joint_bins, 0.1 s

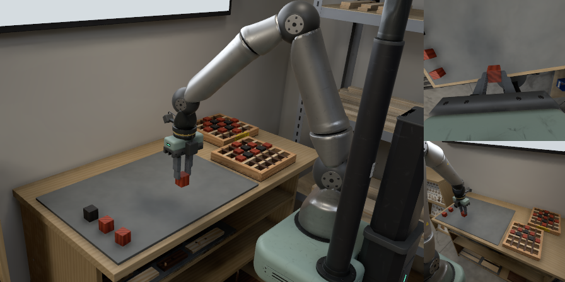R joints -15 18 6 120 -2 42 28, 436 152 937, 0 1 -100, -8 -100 -1, 30. Torso joints 499. Camera -338 930 1530, 60 -69 -40, -74 -67 6

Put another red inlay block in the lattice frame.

137 125 125 131 129 128 115 1 128
